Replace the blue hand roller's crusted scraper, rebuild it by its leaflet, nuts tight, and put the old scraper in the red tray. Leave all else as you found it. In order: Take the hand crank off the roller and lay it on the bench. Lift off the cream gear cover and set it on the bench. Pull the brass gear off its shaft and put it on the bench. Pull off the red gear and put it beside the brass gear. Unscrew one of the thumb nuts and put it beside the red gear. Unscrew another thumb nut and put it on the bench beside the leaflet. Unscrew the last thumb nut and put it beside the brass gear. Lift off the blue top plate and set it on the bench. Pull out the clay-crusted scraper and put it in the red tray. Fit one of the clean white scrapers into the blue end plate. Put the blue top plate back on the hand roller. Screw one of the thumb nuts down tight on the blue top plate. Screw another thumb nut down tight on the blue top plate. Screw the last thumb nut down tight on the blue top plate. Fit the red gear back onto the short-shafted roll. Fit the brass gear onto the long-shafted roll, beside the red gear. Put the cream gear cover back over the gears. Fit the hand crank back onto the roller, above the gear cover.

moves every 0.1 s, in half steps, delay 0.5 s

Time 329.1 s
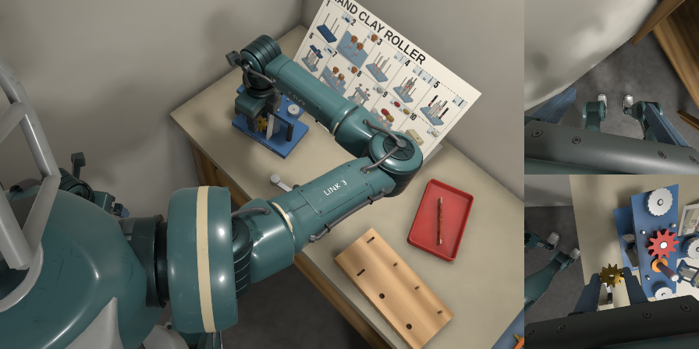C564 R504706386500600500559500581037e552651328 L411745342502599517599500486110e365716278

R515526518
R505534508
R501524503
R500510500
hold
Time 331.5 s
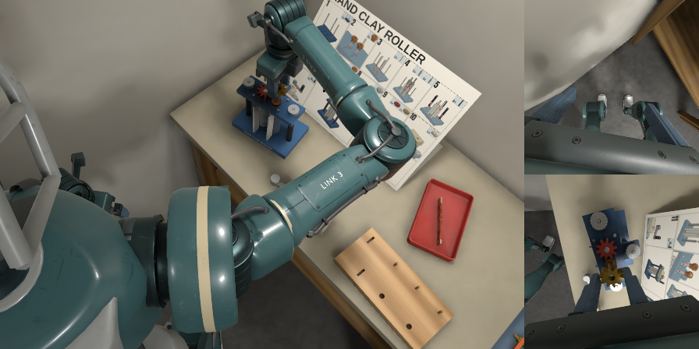C564 R513700399500600501560499580037e549651332 L411745342502599517599500486110e365716278

hold
hold
R501502498
R501506498501500498500
R501510498
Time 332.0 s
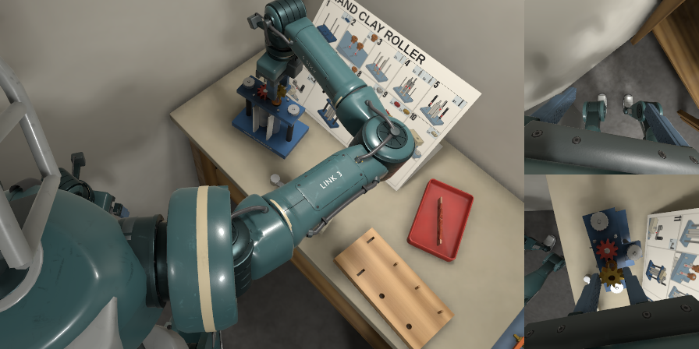C564 R513702399500600500560500580037e549651333 L411745342502599517599500486110e365716278

R503512499
R503516499
R503520499
R502498501500500500500
R503490499
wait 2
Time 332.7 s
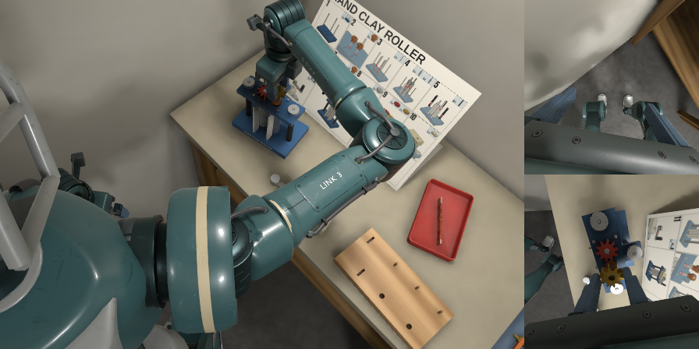C564 R513703399500600501560499580037e549651332 L411745341502599517599500486110e365716278

hold
hold
R501502498
R501504498
R501506498498500499500
